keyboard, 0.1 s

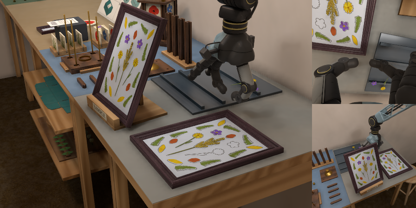R 171 500 1066, -4 100 4, -53 -6 85, 27, tips 0 -27 158, 30 125 157, 0 24 160, -30 124 157. Camera 560, -2 44 90, 100 4 0

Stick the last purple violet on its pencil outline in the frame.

> d14 w19 q1 x1
